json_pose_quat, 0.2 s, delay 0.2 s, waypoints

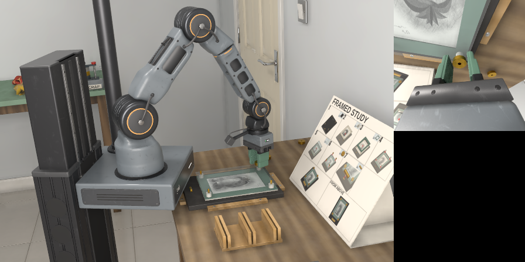R 391 218 52, 0 0 -100, -68 74 0, 32. Base. Camera 526 -1324 711, -20 92 -33, 98 19 -8
{"arm": {"position": [0.391, 0.218, 0.052], "rotation": [0.002, -0.362, 0.932, 0.001], "gripper": 0.032}, "base": [0.000, 0.000, 0.000]}

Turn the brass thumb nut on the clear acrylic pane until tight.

{"arm": {"gripper": 0.000}}
